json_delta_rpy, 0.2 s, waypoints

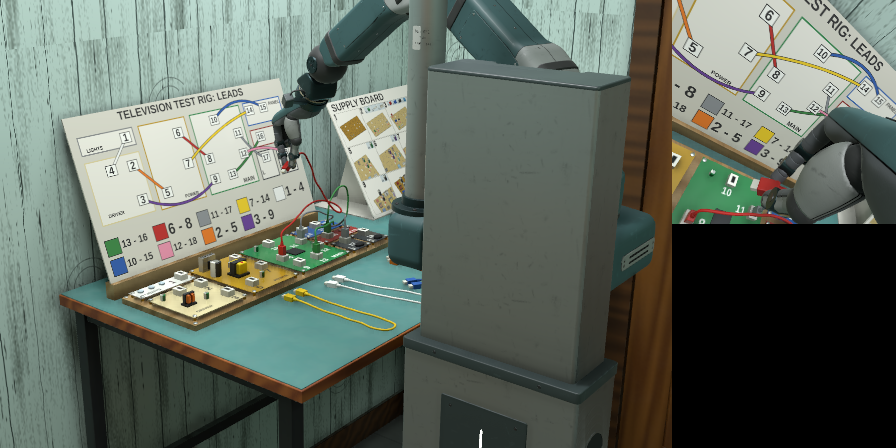R 215 684 225, -1 0 -100, 25 97 -1, 1, tips 14 35 124, 16 58 126, 7 45 63. Base. Camera -1162 -565 698, 74 60 -31, 63 -77 0

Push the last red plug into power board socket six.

{"arm": {"position": {"x": 1.1, "y": 0.8, "z": 0.6}, "rotation": {"roll": 0.2, "pitch": -0.8, "yaw": 0.4}, "grip": 0.00, "thumb": {"thumb_x": 2.6, "thumb_y": 18.5, "thumb_z": -6.7}, "index": {"index_x": 2.8, "index_y": -18.1, "index_z": -7.0}, "middle": {"middle_x": 0.0, "middle_y": -0.1, "middle_z": 0.2}}, "base": {"forward": -0.2, "left": 0.0, "turn_left": 0.0}}
